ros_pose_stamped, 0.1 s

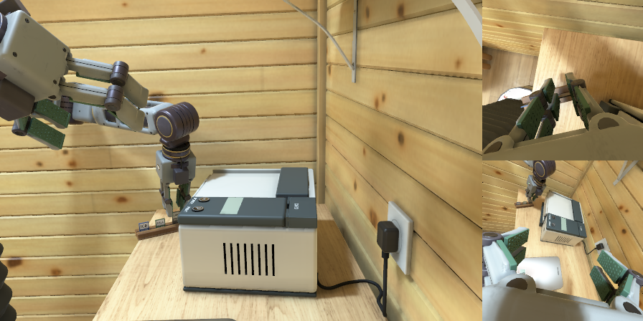R 451 -37 344, 41 68 -61, 91 -36 22, 112. L 434 443 64, -15 30 -94, 89 45 0, 23. Camera 625 -514 414, -2 97 -25, 100 1 -4
right_pose: {position: {x: 0.4510, y: -0.0368, z: 0.3443}, orientation: {x: -0.713, y: -0.543, z: -0.413, w: 0.161}}
right_gripper: {position: 0.1119}
left_pose: {position: {x: 0.4338, y: 0.4434, z: 0.0638}, orientation: {x: -0.515, y: -0.840, z: -0.092, w: 0.146}}
left_gripper: {position: 0.0228}

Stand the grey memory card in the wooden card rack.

right_pose: {position: {x: 0.4526, y: -0.0360, z: 0.3437}, orientation: {x: -0.713, y: -0.543, z: -0.413, w: 0.161}}
left_pose: {position: {x: 0.4345, y: 0.4438, z: 0.0622}, orientation: {x: -0.515, y: -0.840, z: -0.090, w: 0.147}}
left_gripper: {position: 0.0005}
